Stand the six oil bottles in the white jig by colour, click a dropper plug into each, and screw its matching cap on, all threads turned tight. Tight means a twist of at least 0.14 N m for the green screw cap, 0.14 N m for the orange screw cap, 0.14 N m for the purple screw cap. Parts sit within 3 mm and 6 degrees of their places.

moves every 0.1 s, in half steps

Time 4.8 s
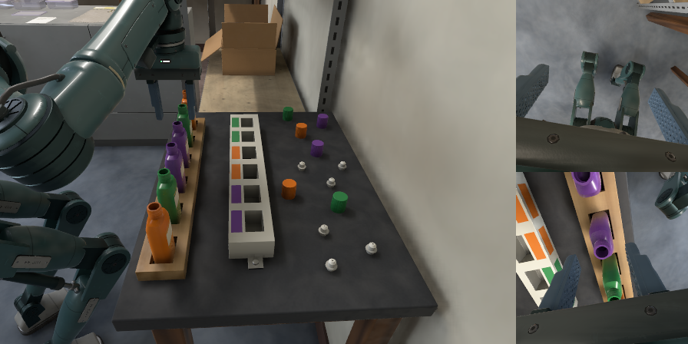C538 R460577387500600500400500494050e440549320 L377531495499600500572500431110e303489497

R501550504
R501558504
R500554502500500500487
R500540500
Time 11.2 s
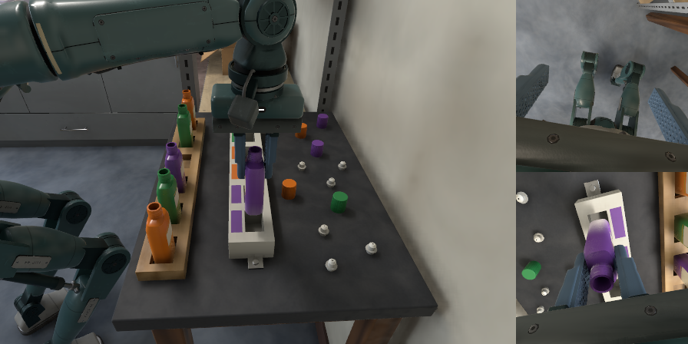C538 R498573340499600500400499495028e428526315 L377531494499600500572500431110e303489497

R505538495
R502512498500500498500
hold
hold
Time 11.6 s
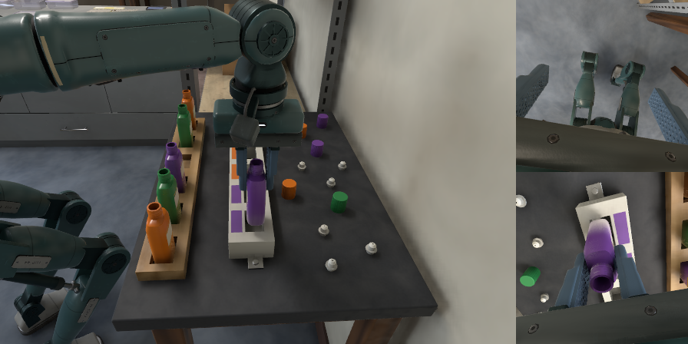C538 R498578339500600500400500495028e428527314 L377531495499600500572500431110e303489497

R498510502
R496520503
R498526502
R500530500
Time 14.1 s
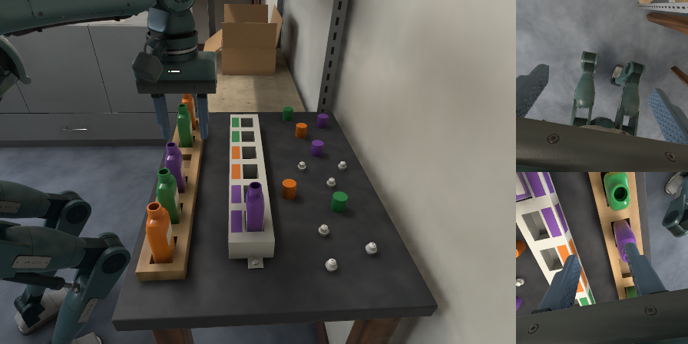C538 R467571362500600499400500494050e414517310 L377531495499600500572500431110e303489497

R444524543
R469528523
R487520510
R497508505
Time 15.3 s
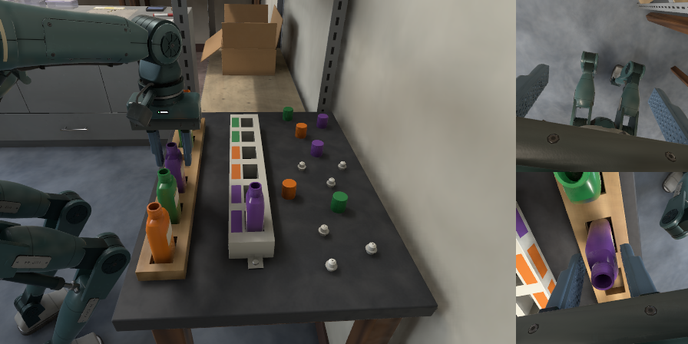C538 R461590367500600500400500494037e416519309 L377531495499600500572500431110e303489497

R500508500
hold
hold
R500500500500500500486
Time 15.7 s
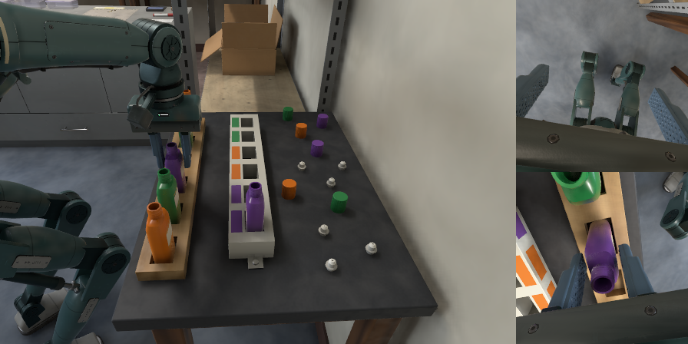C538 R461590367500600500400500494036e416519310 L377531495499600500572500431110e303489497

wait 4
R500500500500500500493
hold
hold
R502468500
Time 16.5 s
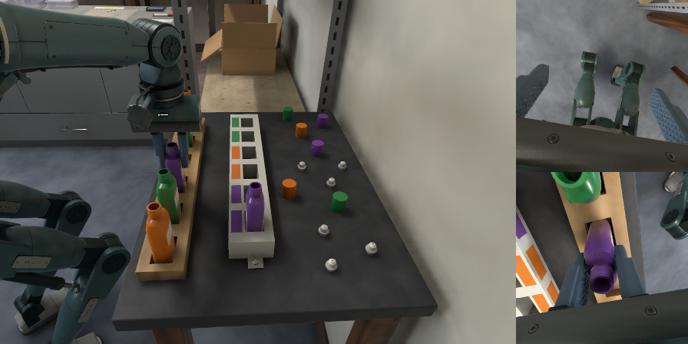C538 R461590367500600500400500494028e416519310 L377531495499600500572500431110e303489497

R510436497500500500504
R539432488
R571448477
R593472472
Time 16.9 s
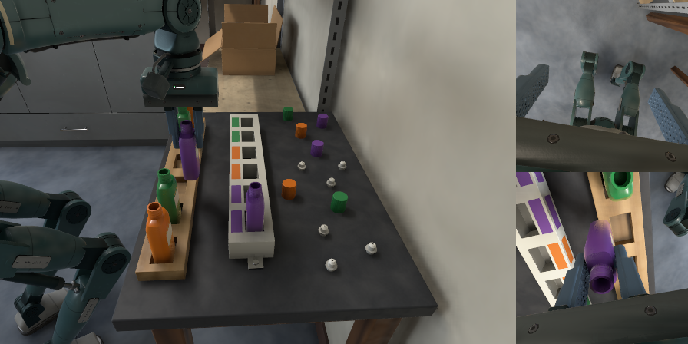C538 R472577364499600500400499494028e418519310 L377531495499600500572500431110e303489497

R601486469
R603494469
R597498470
R575512477500502498500
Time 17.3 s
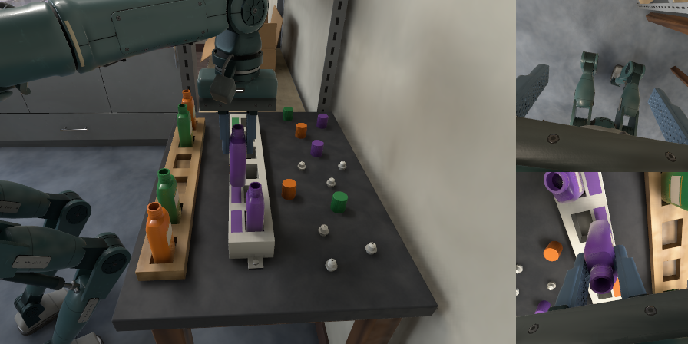C538 R493576357499600500400499494028e430527316 L377531495499600500572500431110e303489497

R548524485
R523516493
hold
R500500500
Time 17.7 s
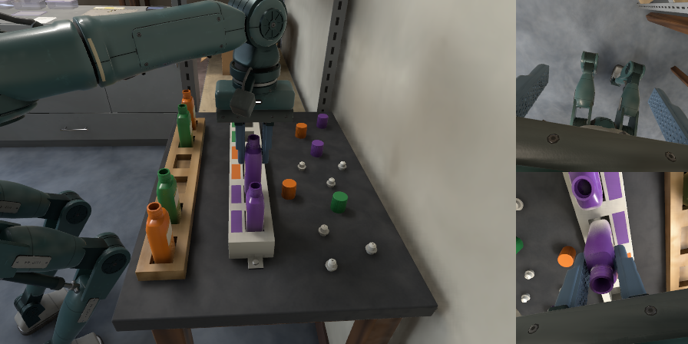C538 R497579356499600500400499495028e433530318 L377531495499600500572500431110e303489497

hold
R500502500
R500508500
R500516502
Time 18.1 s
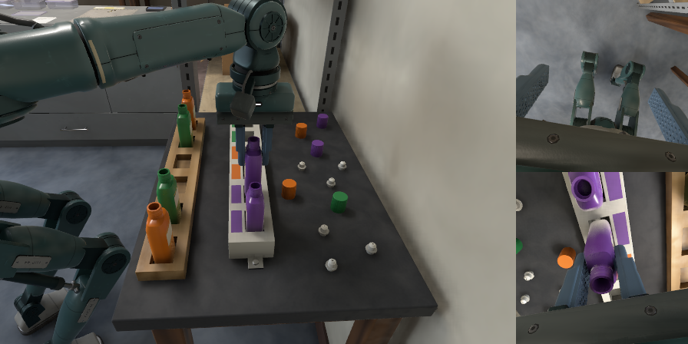C538 R497580356499600500400499495028e433530318 L377531495499600500572500431110e303489497

R500526502
R500532500
R498536500
R500534500
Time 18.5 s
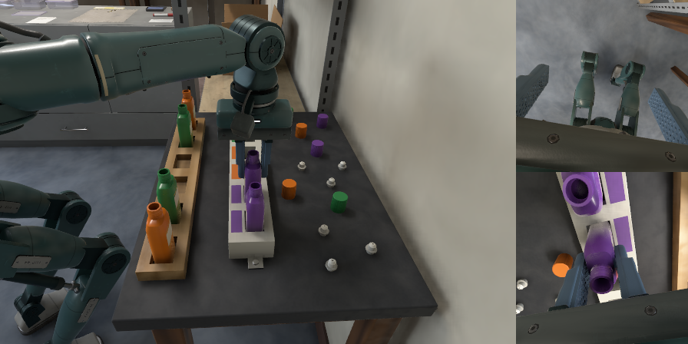C538 R497587356499600500400499495028e433532317 L377531495499600500572500431110e303489497

R500526500
R500516500500500500516
R500506500
hold
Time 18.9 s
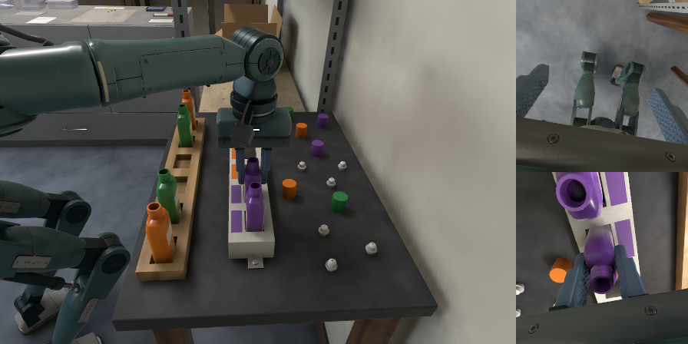C538 R497590356500600500400500495028e433532317 L377531495499600500572500431110e303489497

hold
hold
hold
hold
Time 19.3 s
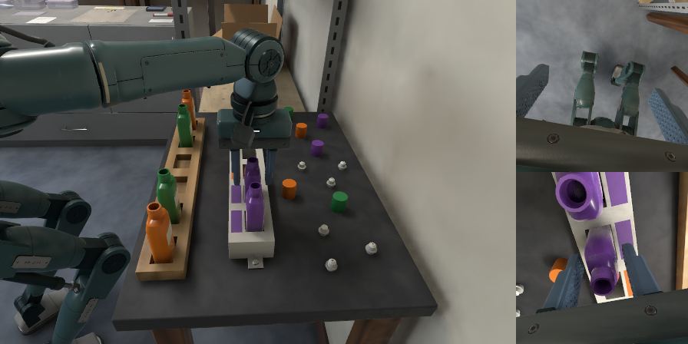C538 R497590356500600500400500494044e433532317 L377531495499600500572500431110e303489497

hold
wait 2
R500472500498500500506
R500442498
R495420497
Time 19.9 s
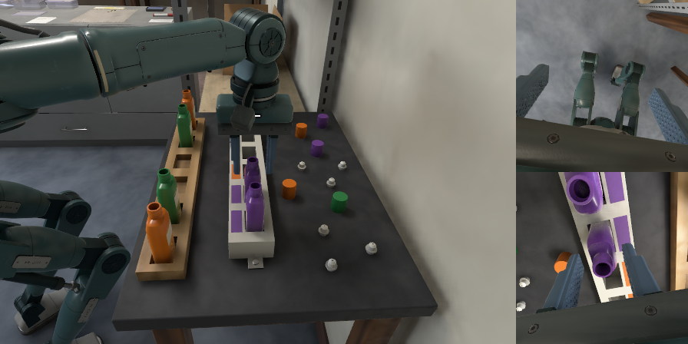C538 R497584356499600499400499495044e433531317 L377531495499600500572500431110e303489497

R489414492
R470428474
R447450455
R433476443
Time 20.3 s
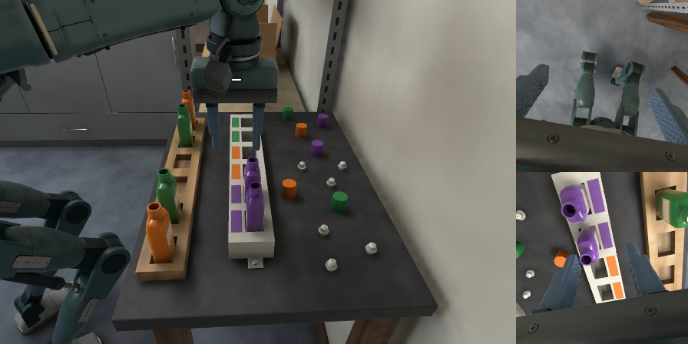C538 R491569350500600499400500494050e426524314 L377531495499600500572500431110e303489497

R428498438
R428510438
R428512438
R429512440
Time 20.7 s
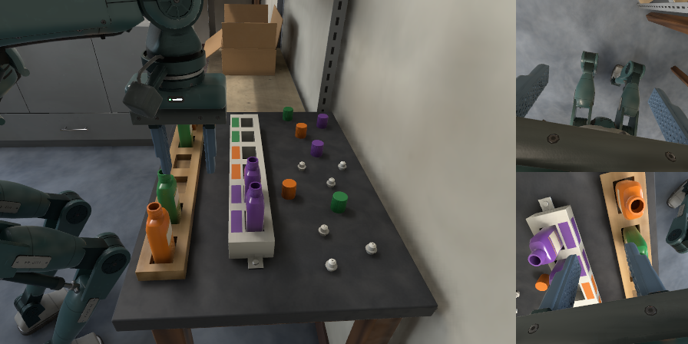C538 R473570335500600499400500495050e407519305 L377531495499600500572500431110e303489497

R433516443
R452524459500498500500
R470528476
R488520490
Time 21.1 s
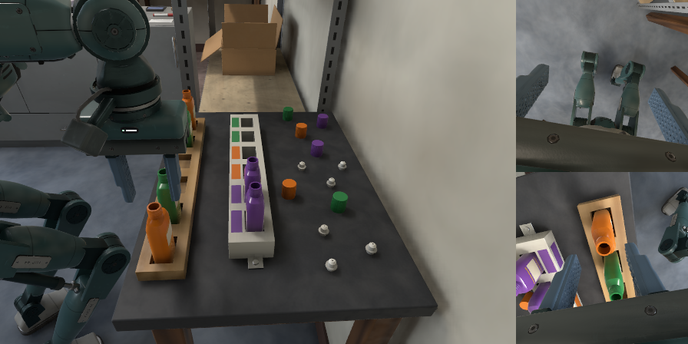C538 R463575327500600500400500494050e393519301 L377531494499600500572500431110e303489497

hold
hold
hold
R500526500
R498552502
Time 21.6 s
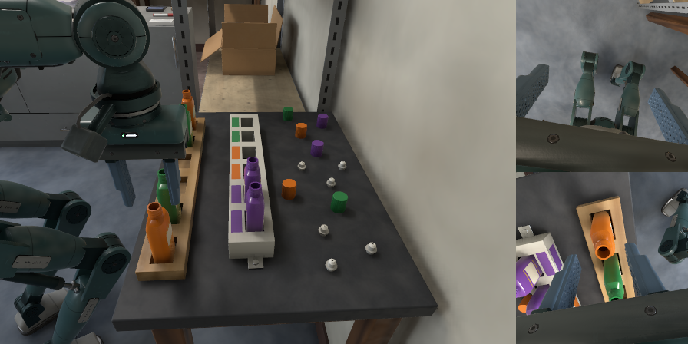C538 R463578327500600499400500494050e393520301 L377531495499600500572500431110e303489497

R498560502
R500554500500500500487
R500538500
R500522500
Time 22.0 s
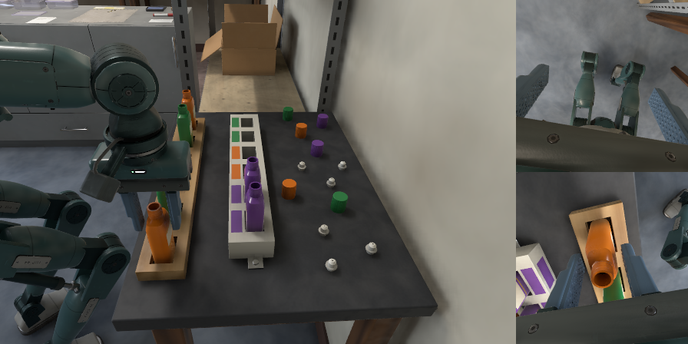C538 R463589327500600499400499494037e395522300 L377531494499600500572500431110e303489497

R498510500
hold
hold
R502498500500500500486
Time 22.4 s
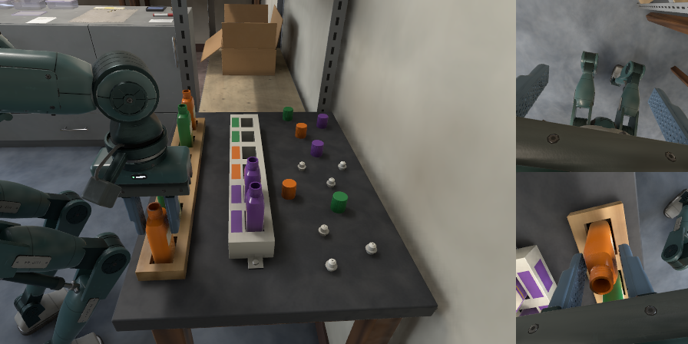C538 R463590327500600499400500494037e395522300 L377531495499600500572500431110e303489497

hold
R500500500
hold
hold
R500500500500500500493
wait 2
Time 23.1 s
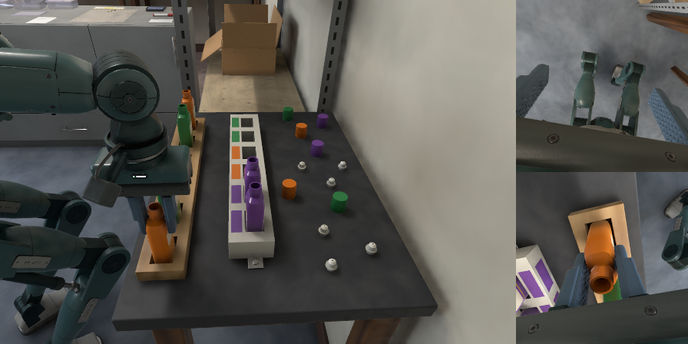C538 R463590327500600499400500494028e395522300 L377531495499600500572500431110e303489497

R500470500
R500438500
R500418500500500500504
R505408505
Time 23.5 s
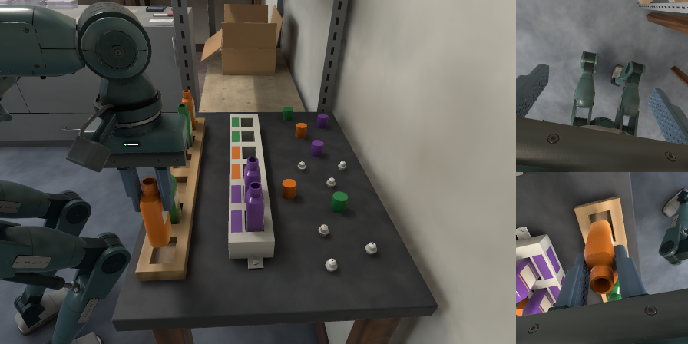C538 R463579327500600499400500494028e393520301 L377531495499600500572500431110e303489497

R512406516
R522412529
R535430547
R545448562
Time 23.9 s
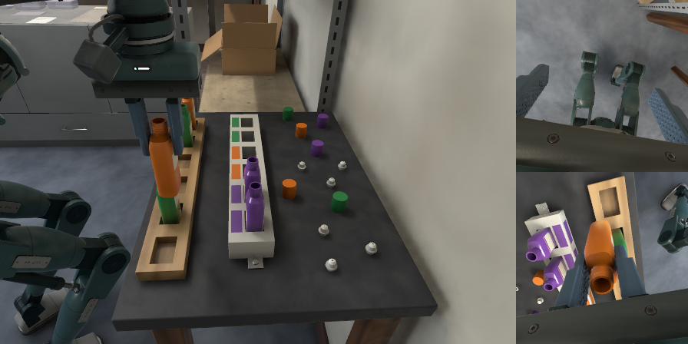C538 R469559336500600499400500494028e400515305 L377531494499600500572500431110e303489497

R551464573500500502500
R555476575
R558488576
R558496578
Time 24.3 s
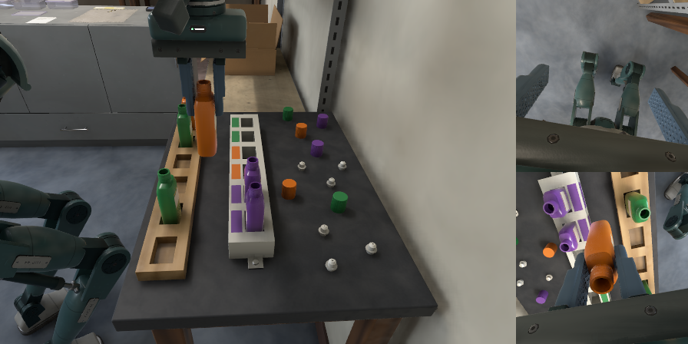C538 R481554352498600499400498494028e417513314 L377531495499600500572500431110e303489497

R558506578500502498500
R558516576
R553534569
R545552560
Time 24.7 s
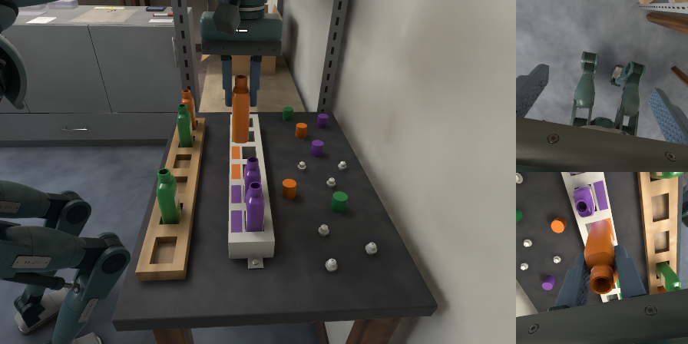C538 R493560368498600499400498495028e431512326 L377531495499600500572500431110e303489497

R530572540
R517584522
R507574509
R503554504
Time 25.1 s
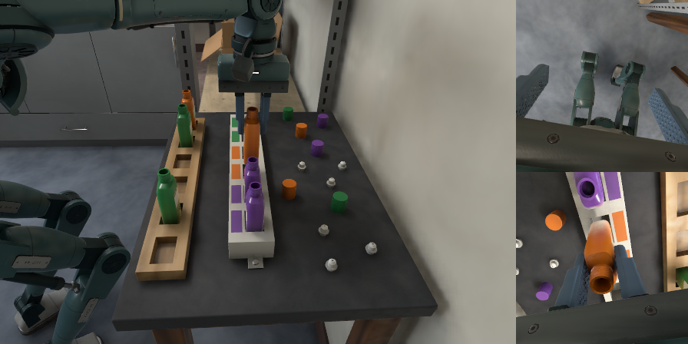C538 R497576373499600499400499494028e436517329 L377531494499600500572500431110e303489497

R500528500
R500508500
hold
hold
R498508500
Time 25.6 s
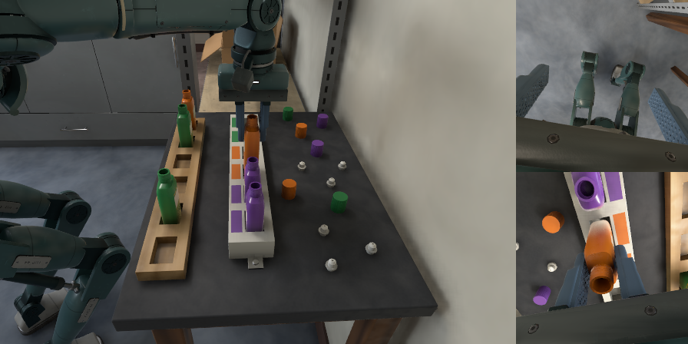C538 R497578373499600499400499494028e437518328 L377531495499600500572500431110e303489497

R498518500
R500526500
R502530498
R500534498
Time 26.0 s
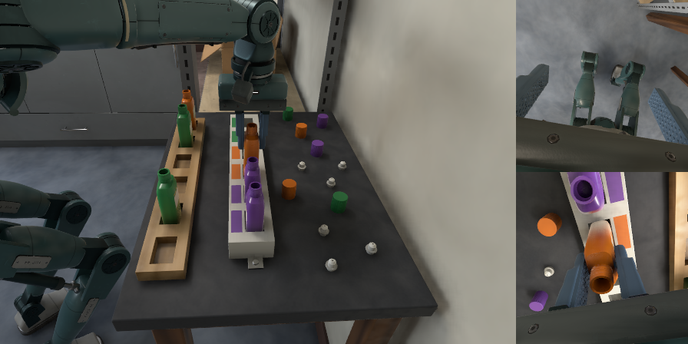C538 R497583373499600500400499494028e438520328 L377531495499600500572500431110e303489497

R500540498
R500528498
R500516498498502498516
hold
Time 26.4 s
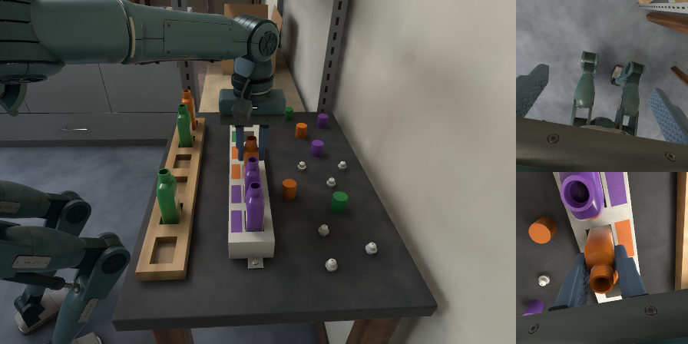C538 R496589373499600500400499494028e438523327 L377531495499600500572500431110e303489497

R500502498500500500500
hold
hold
hold
hold
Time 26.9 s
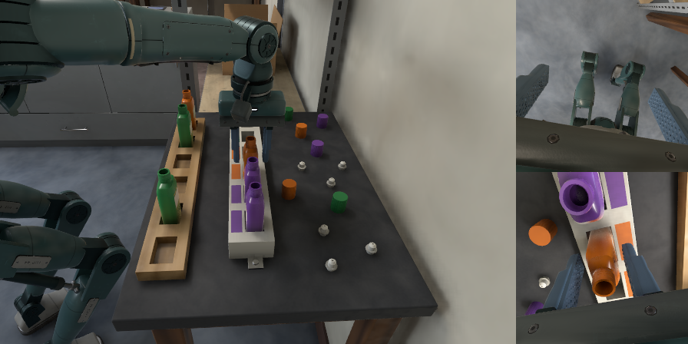C538 R496590372500600499400500495044e438523327 L377531495499600500572500431110e303489497

R500470500500500500506
R498440502
R493420509
R487418520
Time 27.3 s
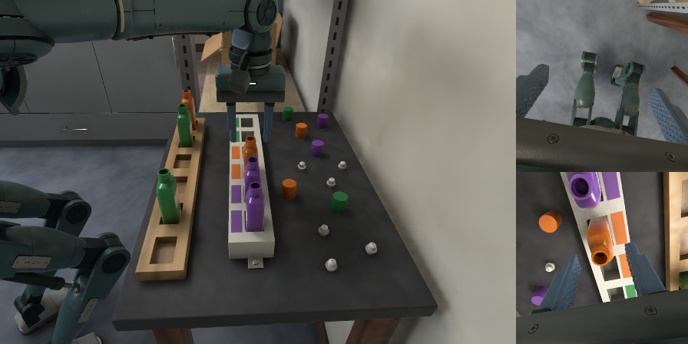C538 R495576374500600499400500495050e437519328 L377531494499600500572500431110e303489497

R474426540
R458444559
R450468570
R446488575
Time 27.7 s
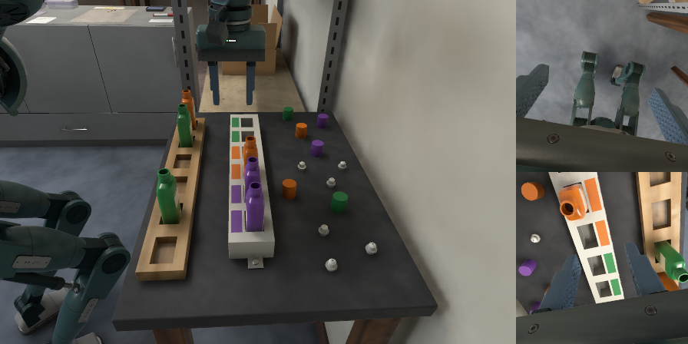C538 R486566387500600499400500495050e434510332 L377531495499600500572500431110e303489497

R444502577
R443508579
R443512579
R444512577
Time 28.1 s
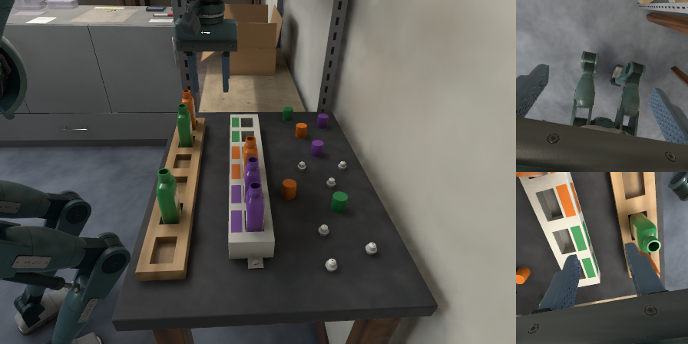C538 R474568404500600499400500495050e434504340 L377531495499600500572500431110e303489497

R444512577
R445512579500498502500
R446514577e521500547
R448516572e526514541
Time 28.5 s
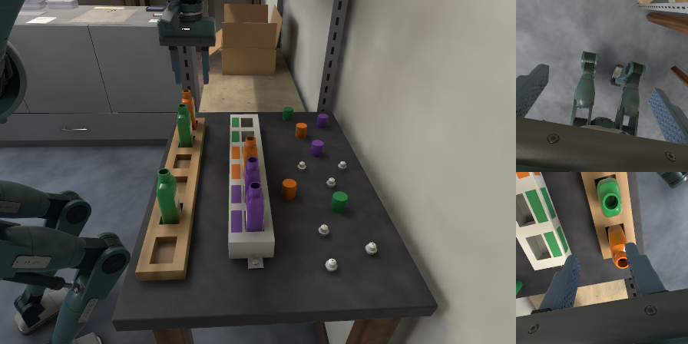C538 R461571421500600498400500494050e436500351 L377531495499600500572500431110e303489497

R463524552e524518529
R478528531e521520517
R492520511e513514504
hold
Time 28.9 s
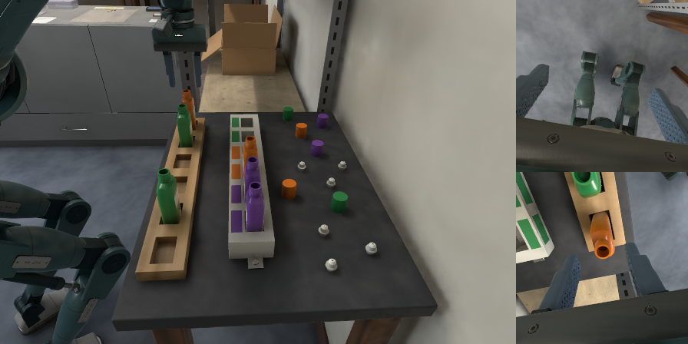C538 R457576427500600498400500494050e441504356 L377531495499600500572500431110e303489497

R500500500
hold
R500504500
R500526500
R500550500
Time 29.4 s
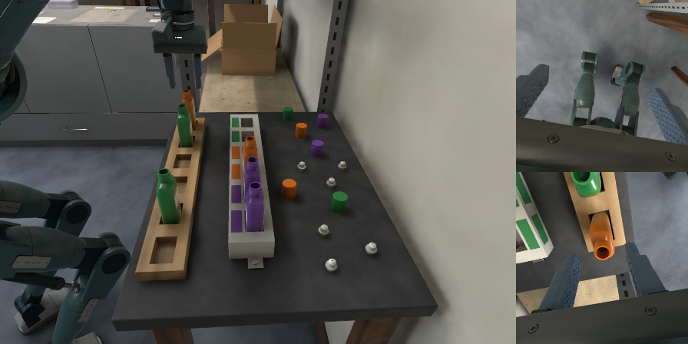C538 R457578427500600499400500494050e441504357 L377531494499600500572500431110e303489497

R500560500
R500556500500500500487
R500542500
R500524500
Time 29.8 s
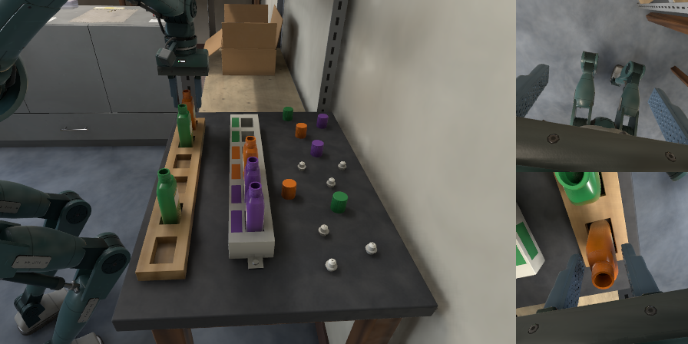C538 R457590427499600499400499494038e444507359 L377531495499600500572500431110e303489497

R500510500
hold
hold
R500498500500500500486
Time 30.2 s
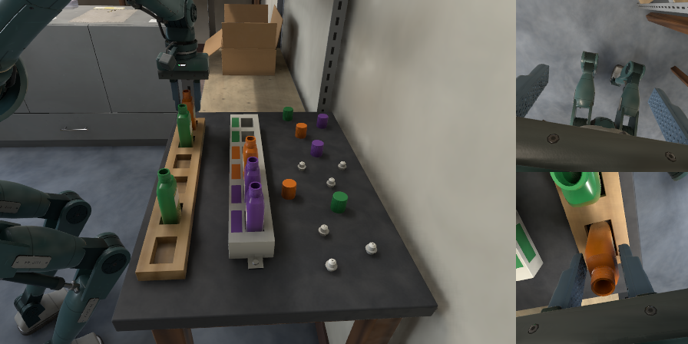C538 R457591427500600499400499494037e444507359 L377531495499600500572500431110e303489497

hold
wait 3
R500500500500500500493
hold
hold
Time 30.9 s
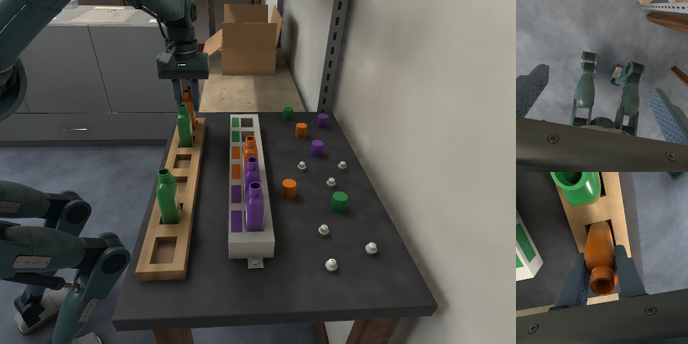C538 R457591427500600499400499494028e444507359 L377531495499600500572500431110e303489497

R500468500500500498504
R500432500
R502408500
R507402495
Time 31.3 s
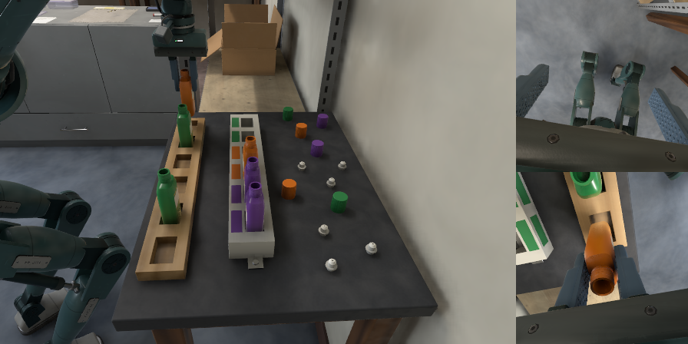C538 R458575427501600499400501494028e441504357 L377531495499600500572500431110e303489497

R523410478
R541424462
R558454443
R569484433500500500500e509532454
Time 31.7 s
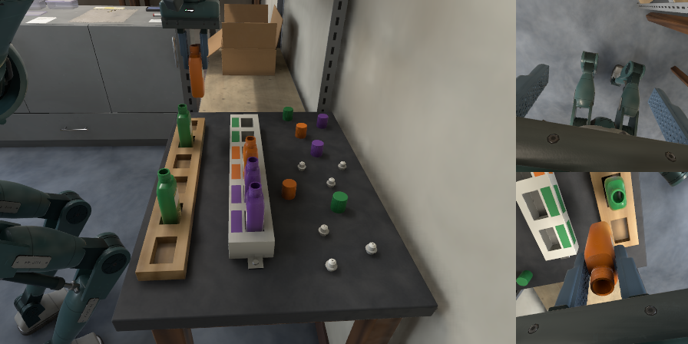C538 R466562419500600499400500494028e438503350 L377531495499600500572500431110e303489497

R572510429
R572522429
R573526431
R573530431
